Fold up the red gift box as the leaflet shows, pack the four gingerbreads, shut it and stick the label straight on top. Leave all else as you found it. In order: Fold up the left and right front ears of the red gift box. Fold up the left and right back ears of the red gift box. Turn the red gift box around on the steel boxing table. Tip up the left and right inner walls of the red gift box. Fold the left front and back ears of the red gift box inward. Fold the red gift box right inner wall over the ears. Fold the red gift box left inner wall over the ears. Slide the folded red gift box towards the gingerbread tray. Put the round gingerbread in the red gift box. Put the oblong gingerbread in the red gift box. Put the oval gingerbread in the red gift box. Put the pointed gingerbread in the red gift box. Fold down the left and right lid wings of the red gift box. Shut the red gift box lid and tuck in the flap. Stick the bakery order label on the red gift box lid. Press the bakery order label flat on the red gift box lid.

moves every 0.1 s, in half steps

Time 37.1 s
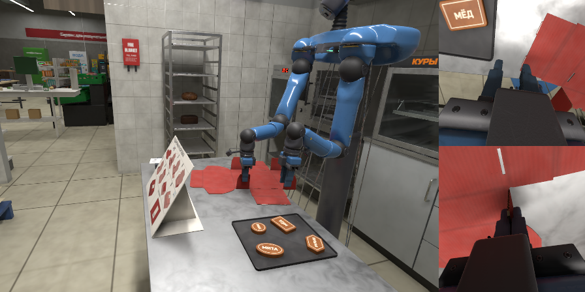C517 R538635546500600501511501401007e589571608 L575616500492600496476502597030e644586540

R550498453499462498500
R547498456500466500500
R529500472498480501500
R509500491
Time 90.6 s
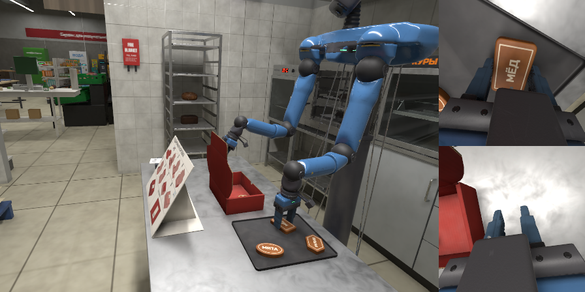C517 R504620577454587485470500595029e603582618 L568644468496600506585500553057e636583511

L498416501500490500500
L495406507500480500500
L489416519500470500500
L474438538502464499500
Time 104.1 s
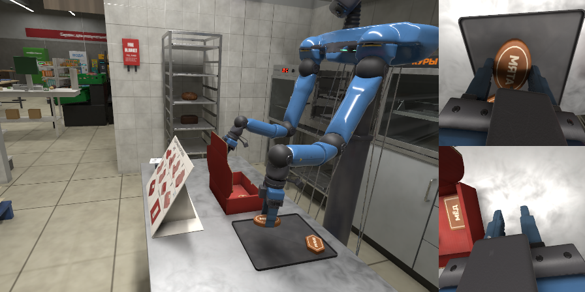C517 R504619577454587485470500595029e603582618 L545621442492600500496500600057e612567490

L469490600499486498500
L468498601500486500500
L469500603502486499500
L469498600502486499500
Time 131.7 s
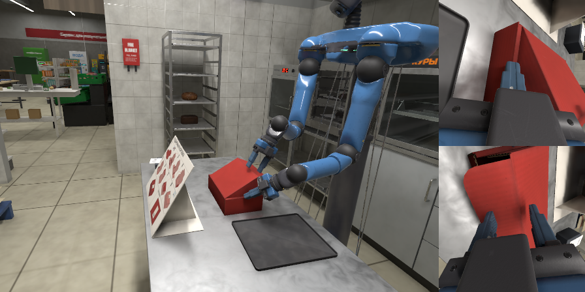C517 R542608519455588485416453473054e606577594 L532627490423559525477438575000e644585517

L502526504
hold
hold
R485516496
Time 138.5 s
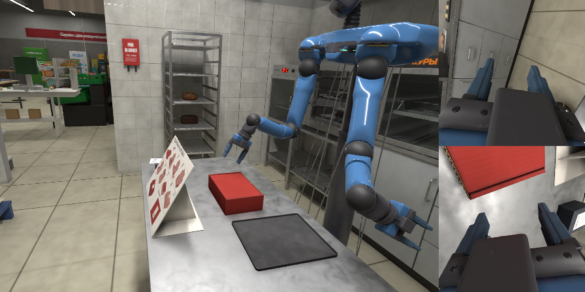C517 R519614564455588486416453474081e609583616 L650610407586551499451583472055e634571480

hold
B500499500
B500495499
B500490497
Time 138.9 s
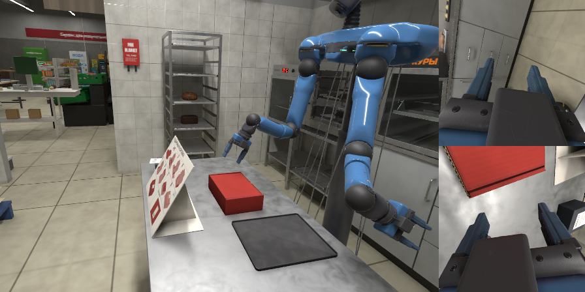C517 R519614565455588486416453474081e608583617 L650610408586551499451583473055e634571481

B501484495
B501479494
L498496505 B501474492
B500469491
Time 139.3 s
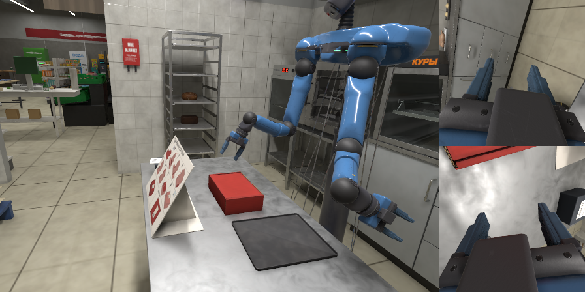C517 R515614578455588487415453476081e606583626 L643610418586551497450583474055e629571489

B500465490
B501460488
B501456486
B501452486
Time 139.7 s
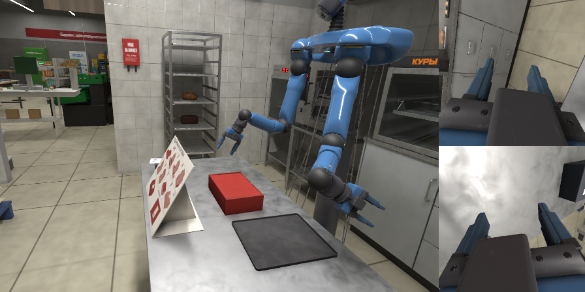C517 R510614601454588489414453479081e603583645 L632610437586551494449583476055e621571507

B501448485
B501444483
B500441482
B501439482
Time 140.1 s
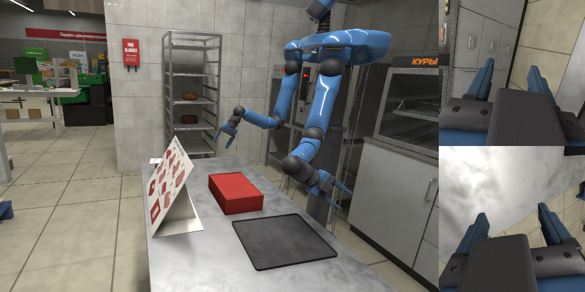C517 R504614633454588491413453484081e599583672 L617610463586551489448583478055e610571533

B501436481
B501434480
B501432480
B501431479
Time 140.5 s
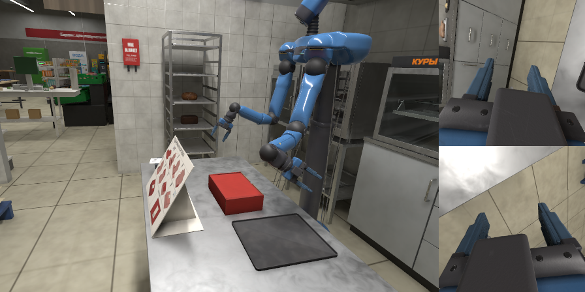C517 R499614671453588494412453489081e597583703 L601610494585551484447583481055e599571564

B500429478
B500429479
B501428479
B501429479
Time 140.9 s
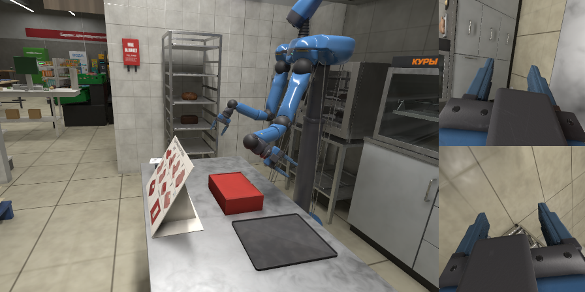C517 R497614713453588497412453495081e596583738 L587610529583551478446583485055e589571599

B501430479
B501430479
B501431479
B501434480
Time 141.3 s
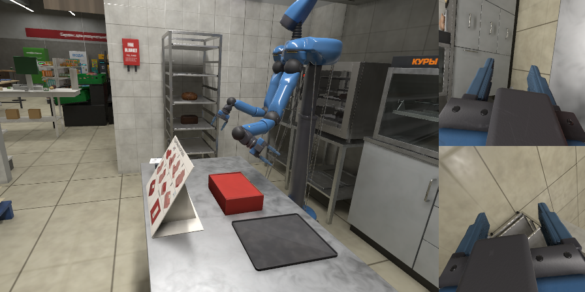C517 R497614753453588500412453501081e598583771 L575610564582551473445583488055e582571633

B501436481
B500438482
B500441482
B501444483
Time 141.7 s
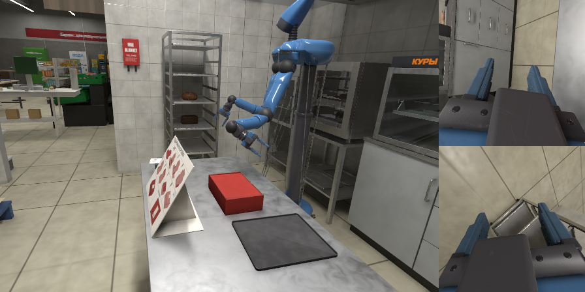C517 R500614788453588503412453506081e602583801 L567609595580551468445583492055e578571664

B501447484
B501451486
B501456487
B501459488
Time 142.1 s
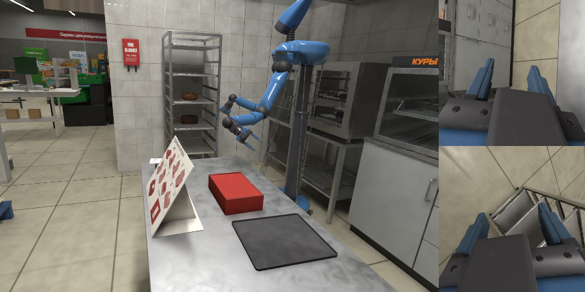C517 R503614815453588505412453509081e605583825 L561609619579551465444583494055e575571689

B501464489
B501469490
B500474492
B500478494
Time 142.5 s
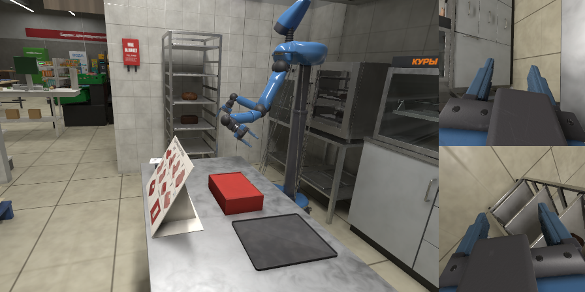C517 R506614832453588506413453512081e609583840 L559609634578550463444583495055e574571705

B501483495
B501489496
B500495498
hold
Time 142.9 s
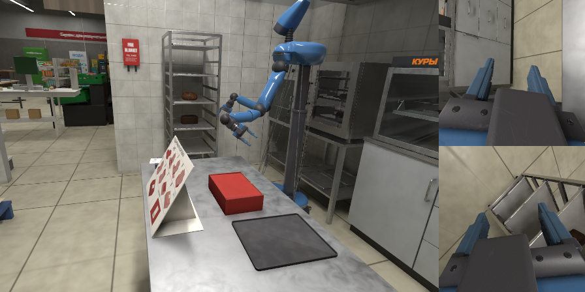C517 R507614837453588506413453513081e610583846 L558609639577551462444583496055e574571711

B502501500
B505502501
B507502501
B509503500
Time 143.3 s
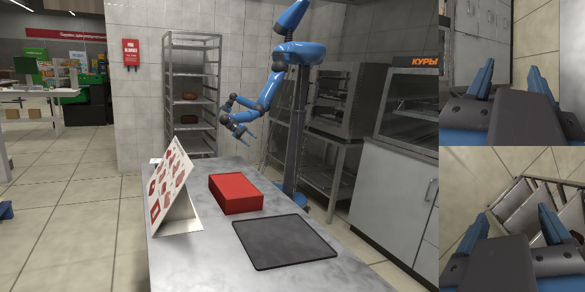C517 R504614836453588507413453512081e608583845 L556610638577551462444583496055e572571711

B511504500
B513505501
B515506501
B517507501
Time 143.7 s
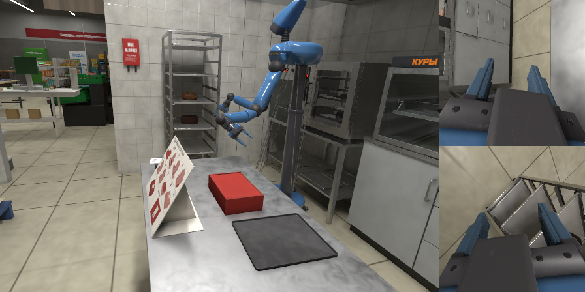C517 R498614835453588506413453512081e602583844 L550610637577551462444583496055e566571710

B519507501
B521507501
B524508501
B525510501
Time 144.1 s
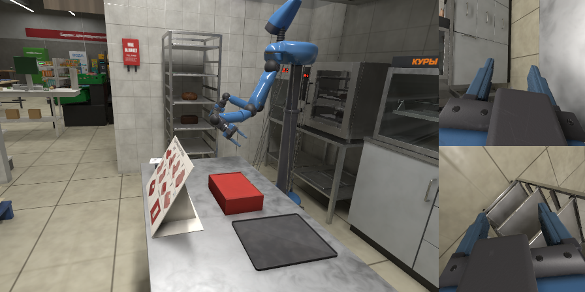C517 R487614833453588506413453512081e592583842 L540609635578551462444583496055e557571708

B527510501
B528510501
B530511501
B532512501
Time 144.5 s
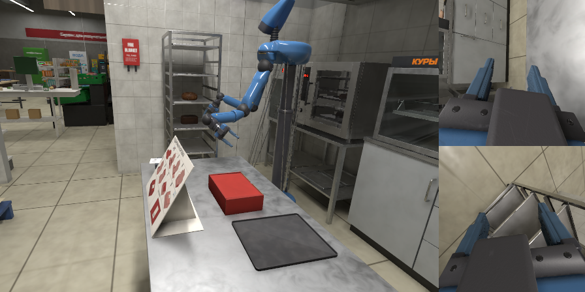C517 R474614829453588506413453512081e579583839 L527610632578551463444583496055e544571705

B533512501
B534513502
B535513502
B536513502
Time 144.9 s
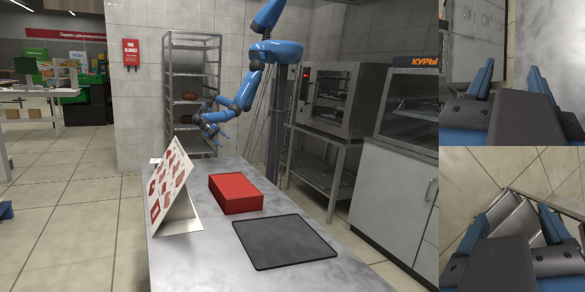C517 R457614825453588506413453511081e563583836 L511610628578551463444583495055e529571701

B537514501
B538515501
B539514502
B539514502
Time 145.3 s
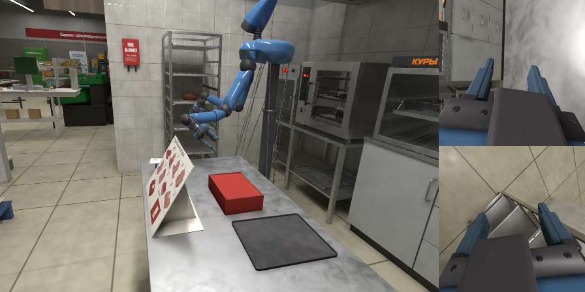C517 R439614821453588506412453511081e545583832 L494610624578551464444583495055e511571697

B540515502
B540515502
B540515502
B540515501
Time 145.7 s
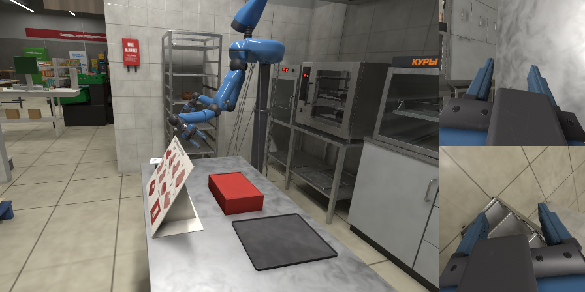C517 R420614816453588505412453510081e526583828 L477610619578551464444583495055e493571693

B540515501
B540515502
B540515502
B539514502
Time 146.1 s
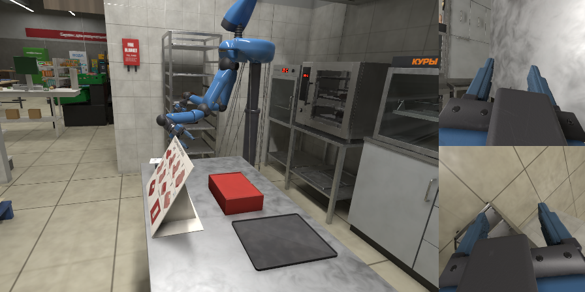C517 R402614811453588505412453510081e507583824 L459610615579551464444583494055e475571688

B538514502
B538514502
B538514501
B536513501
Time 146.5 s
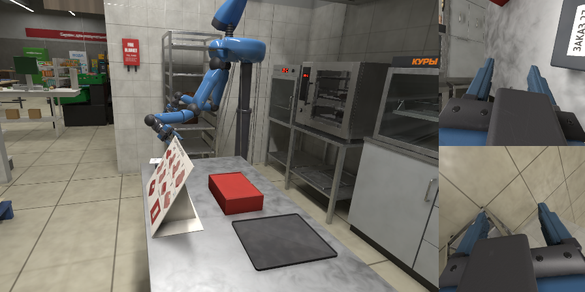C517 R384614807453588505412453510081e489583820 L442610611579551465444583494055e458571684

B535513501
B534513502
B533513502
B531511501
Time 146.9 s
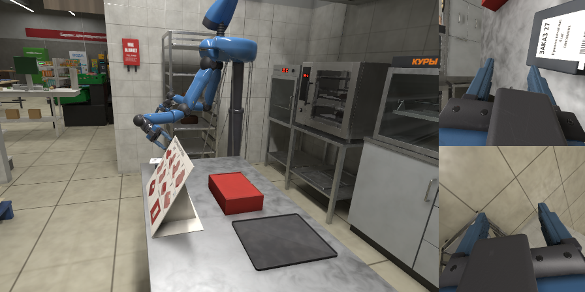C517 R368614802453588505412453509081e473583816 L427610607579551465444583494055e442571680

B530511501
B529511501
B527510501
B525509501
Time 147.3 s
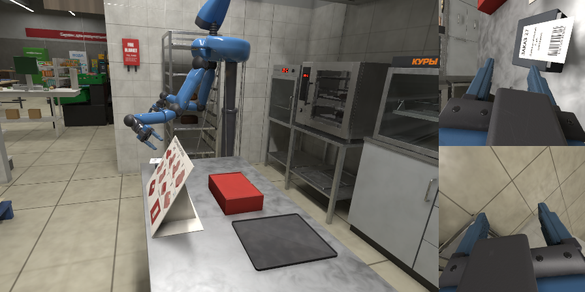C517 R355614799453588505412453509081e459583813 L415610604579551465444583494055e429571677

B523509501
B522508501
B520507501
B517506501
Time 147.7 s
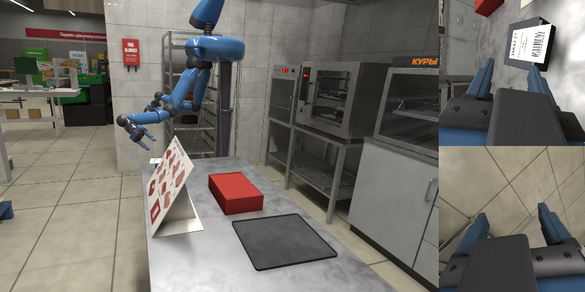C517 R345614796453588504412453509081e449583810 L405610601579551466444583494055e419571674

B515506501
B513505501
B511504500
B509503500
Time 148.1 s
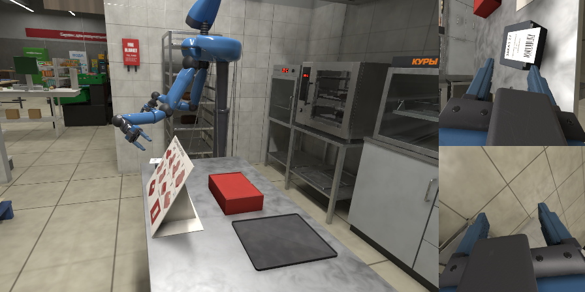C517 R339614795453588504412453508081e443583809 L400610599579551466444583494055e413571673

B507503500
B505502501
hold
hold
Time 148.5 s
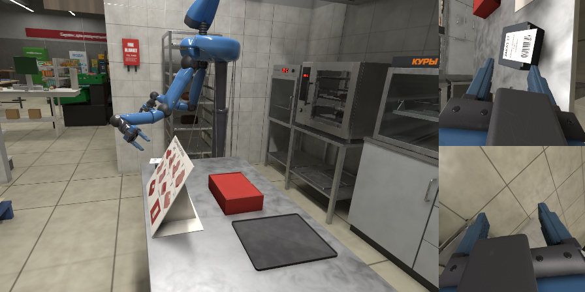C517 R337614794453588504412453508081e440583808 L398610599579551466444583493055e411571672

hold
L514526475
L527554451500498500500
L536558451
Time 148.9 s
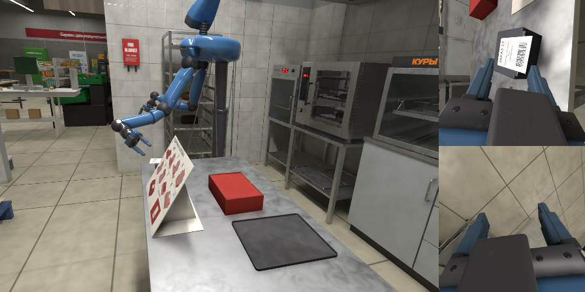C517 R338614794453588504412453508081e440583808 L403617592580550467445583493055e410569668

L541550462
L540536473
L535522485
L521510494
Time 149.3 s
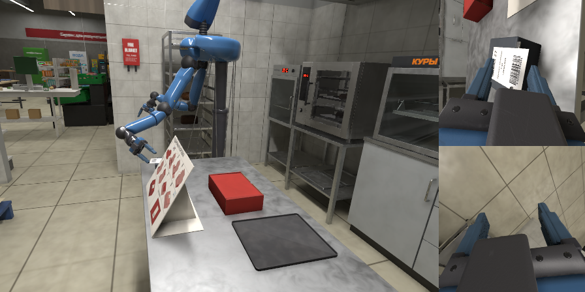C517 R338614794453588504412453508081e440583808 L411624587580551467444583493055e413568664

hold
hold
L498500501499500498460
L500500500499500498460
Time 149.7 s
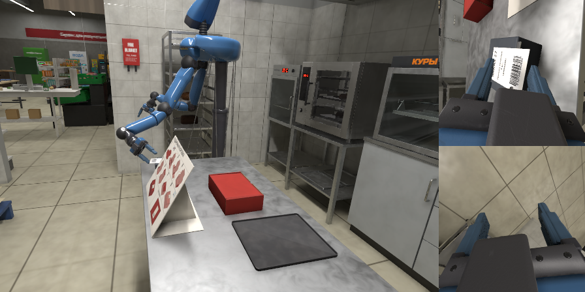C517 R338614794453588504412453508081e440583808 L411625587580550466445583493055e413568664

L500498500500500500460
L500498500500500500460
L500500500500500500462
hold
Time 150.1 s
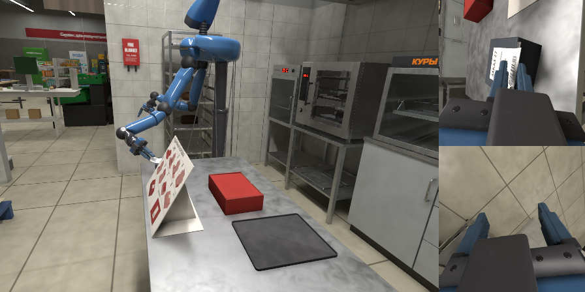C517 R338614794453588504412453508081e440583808 L411624587580550466445583493015e413568664

L503500501
hold
hold
hold
hold
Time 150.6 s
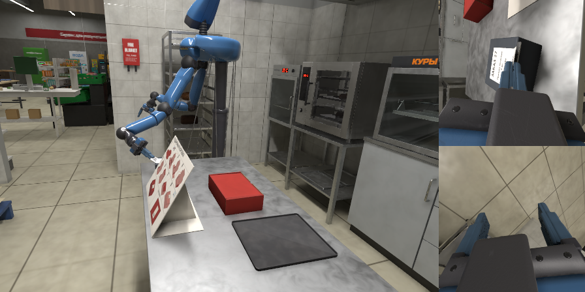C517 R338614794453588504412453508081e440583808 L411624587580550466445583493000e413568664

hold
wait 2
L502498499
hold
hold
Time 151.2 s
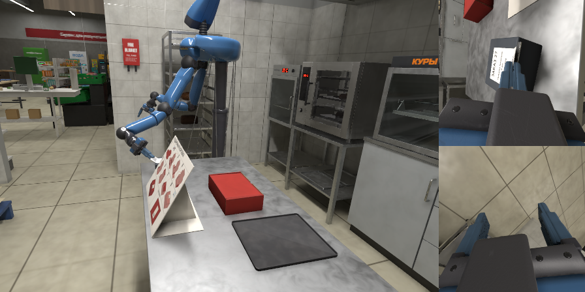C517 R338614794453588504412453508081e440583808 L411624587580550467445583493000e413568664

hold
L503454501
L504414500500502500500
L503422501501514502500
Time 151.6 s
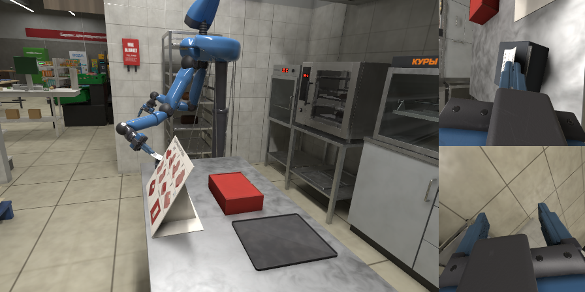C517 R338614794453588504412453508081e440583808 L411615587579550466445583493000e416571667

L503448501501528502500
L499462503500534500500
L495468503500536500500
L488472504501538502500
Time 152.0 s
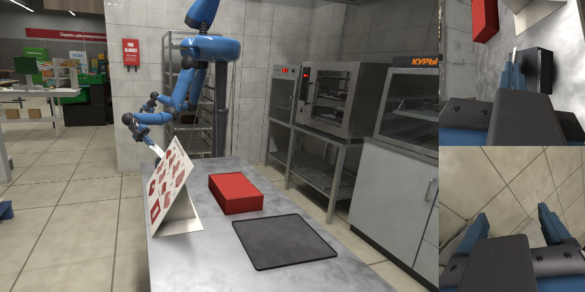C517 R338614794453588504412453508081e440583808 L411606588568552449443582507000e424578678

L485476505501538502500
L481480507501536502500
L478484509501536502500
L473490509501536502500
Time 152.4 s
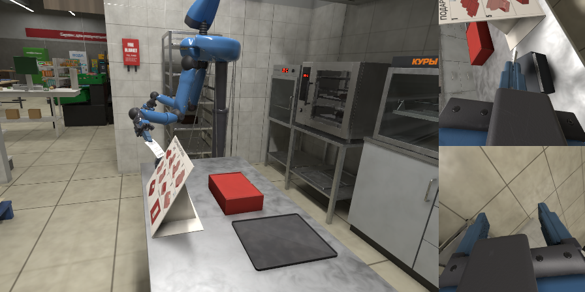C517 R338614794453588504412453508081e440583808 L407601589550554432446581524000e431582687

L471494510501536502500
L471496510501538502500
L471498510501538502500
L473498509501536502500
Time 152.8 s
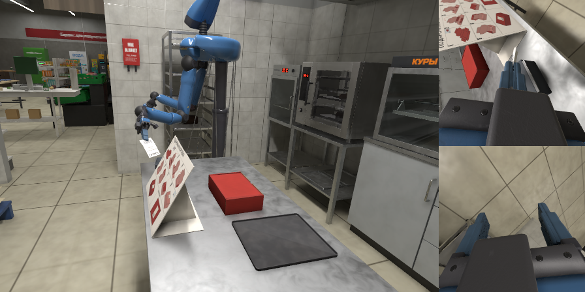C517 R338614794453588504412453508081e440583808 L400600591528555421455580539000e437584694

L473498509502536504500
L471498510502536504500
L471498510501536502500
L471498510501538502500
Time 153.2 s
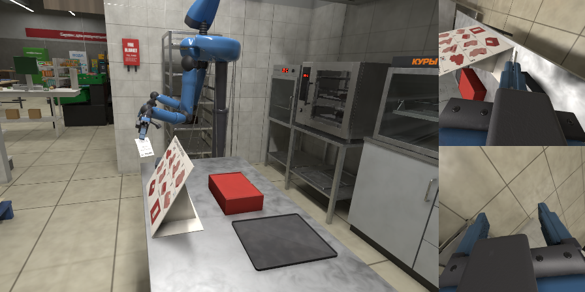C517 R338614794453588504412453508081e440583808 L394600593505556418466579552000e443585700

L471496510502538504500
L471496510502536504500
L471496510501536502500
L471498510501538502500
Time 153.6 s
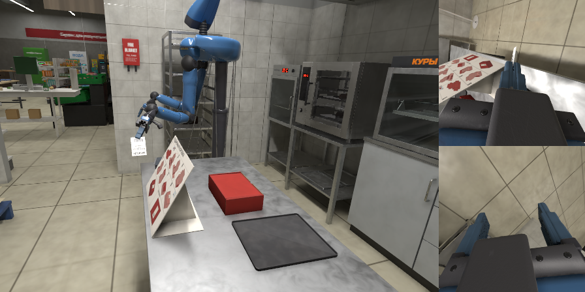C517 R338614794453588504412453508081e440583808 L387599595481557420481577560000e446586703

L470498508501538502500
L471498510502536499500
L471498510502536499500
L471496510502538499500
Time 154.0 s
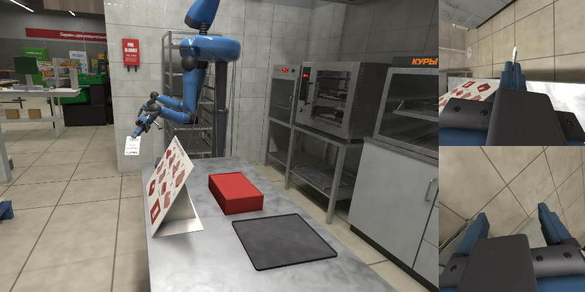C517 R338614794453588504412453508081e440583808 L381599598459558430498577564000e447586703

L471496510502538499500
L471498510504536498500
L471498510504536498500
L471496510502538499500
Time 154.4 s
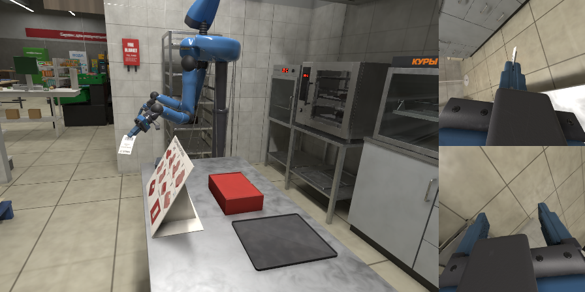C517 R338614794453588504412453508081e440583808 L374598600442560445517575564000e445585699

L471498510502538499500
L471498510504538498500
L471498510504536498500
L471496510502536499500
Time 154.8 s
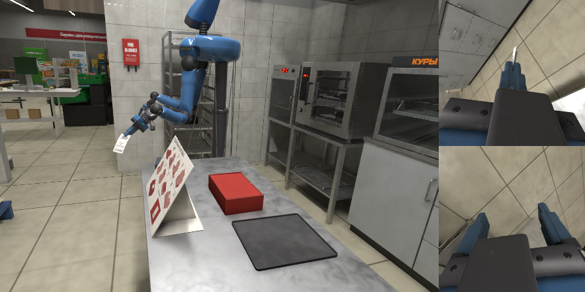C517 R338614794453588504412453508081e440583808 L368598602429561465536574557000e442585692

L471496510502536499500
L471496510504538498500
L471498510504538498500
L471498510502536499500
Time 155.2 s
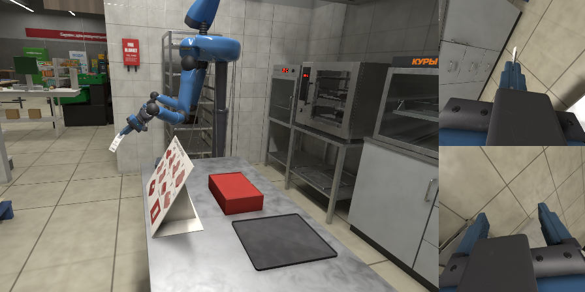C517 R338614794453588504412453508081e440583808 L361597604423563487551572546000e438582682

L471496510502536499500
L471496510504536498500
L471496510504536498500
L471498510501538497500
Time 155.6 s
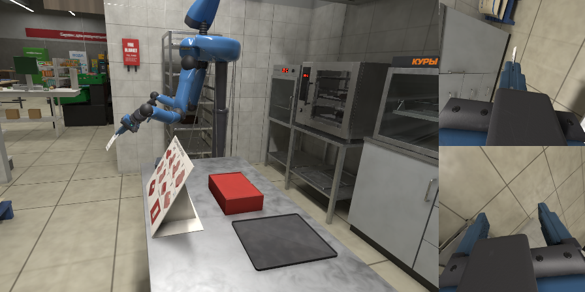C517 R338614794453588504412453508081e440583808 L355597606423563510563571531000e432578671

L475498508501534497500
L485498505502520499500
hold
hold
